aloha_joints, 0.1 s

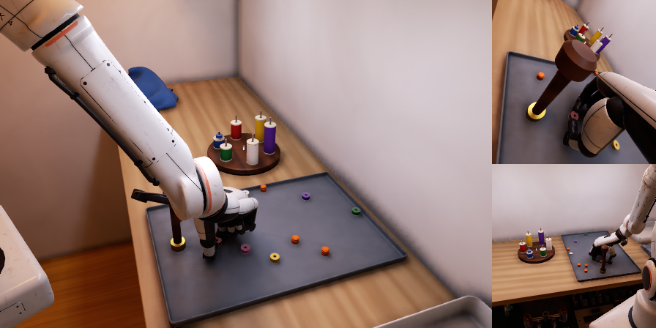R joints 39 22 125 58 44 -138, 503 -180 1, 2 2 -100, 88 47 3, 5, tips 24 47 154, 26 84 156, 9 62 96, -14 57 86, -30 57 77. Torso joints 521. Base. Camera 112 -676 603, 58 62 -53, 73 -68 1
[0.679, 0.387, 2.189, 1.010, 0.772, -2.404, 0.03, 0.024, 0.047, 0.154, 0.026, 0.084, 0.156, 0.009, 0.062, 0.096, -0.014, 0.057, 0.086, -0.030, 0.057, 0.077, 0.521, 0.000, 0.000, 0.000]

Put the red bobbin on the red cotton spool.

[0.675, 0.370, 2.188, 0.991, 0.777, -2.378, 0.00, 0.025, 0.051, 0.153, 0.026, 0.079, 0.155, 0.009, 0.062, 0.092, -0.014, 0.058, 0.082, -0.030, 0.058, 0.074, 0.521, 0.000, 0.000, 0.000]
